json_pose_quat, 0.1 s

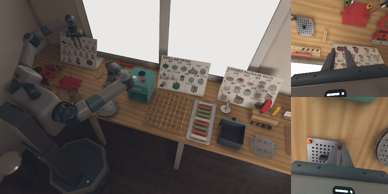R 646 -111 40, 0 0 -100, -98 -18 0, 16. L 693 257 318, 0 0 -100, -43 90 0, 31. Base. Camera -285 -1028 1446, 53 34 -78, 50 -87 -4
{"right": {"position": [0.646, -0.111, 0.040], "rotation": [0.002, 0.770, -0.638, -0.001], "gripper": 0.016}, "left": {"position": [0.693, 0.257, 0.318], "rotation": [0.003, 0.221, -0.975, 0.001], "gripper": 0.031}, "base": [0.000, 0.000, 0.000]}

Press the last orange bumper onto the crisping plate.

{"right": {"position": [0.646, -0.110, 0.032], "rotation": [0.003, 0.769, -0.639, -0.003], "gripper": 0.000}}
